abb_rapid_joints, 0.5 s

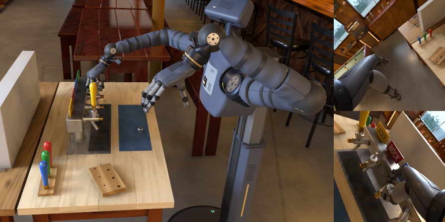R joints 80 71 -91 84 100 -44 -21, 581 -415 188, 0 0 -100, 88 48 0, 33, tips 15 21 124, 24 70 125, 7 70 125, -10 43 56, -22 42 51. L joints 27 111 6 107 108 -80 18, 404 437 529, 0 0 -100, -100 0 0, 96, tips 15 12 123, 21 -106 124, 4 -106 125, -13 -107 122, -28 -104 102. Torso joints 770. Base. Camera 607 1285 969, -21 -86 -47, -98 20 6
T_ROB_R: MoveAbsJ [80.1,70.7,-91.3,84.4,100.5,-43.7,-21.0], vmax, fine, tool0;
T_ROB_R: g_MoveTo 33.5;
T_ROB_R: Set_thumb [15.1,21.5,123.9];
T_ROB_R: Set_index [24.5,69.8,125.4];
T_ROB_R: Set_middle [7.0,70.2,124.9];
T_ROB_R: Set_ring [-10.0,42.5,56.3];
T_ROB_R: Set_little [-22.2,41.7,50.9];
T_ROB_L: MoveAbsJ [27.1,110.6,6.5,107.0,108.4,-80.4,18.4], vmax, fine, tool0;
T_ROB_L: g_MoveTo 96.0;
T_ROB_L: Set_thumb [15.0,12.0,123.1];
T_ROB_L: Set_index [21.1,-105.7,124.2];
T_ROB_L: Set_middle [4.0,-106.2,125.3];
T_ROB_L: Set_ring [-12.6,-106.9,121.5];
T_ROB_L: Set_little [-28.1,-104.4,102.2];
Set_torso [769.5];
Set_base [0.0,0.0,0.0];

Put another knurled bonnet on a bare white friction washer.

T_ROB_R: MoveAbsJ [78.0,70.5,-88.2,76.7,106.7,-46.3,-30.9], vmax, fine, tool0;
T_ROB_R: g_MoveTo 36.8;
T_ROB_R: Set_thumb [14.6,20.7,123.9];
T_ROB_R: Set_index [23.5,72.9,125.4];
T_ROB_R: Set_middle [6.0,72.2,124.9];
T_ROB_R: Set_ring [-10.0,41.0,63.1];
T_ROB_R: Set_little [-21.8,39.5,56.3];
T_ROB_L: MoveAbsJ [27.2,110.6,6.5,107.2,108.4,-80.5,18.6], vmax, fine, tool0;
Set_base [0.0,0.0,0.2];
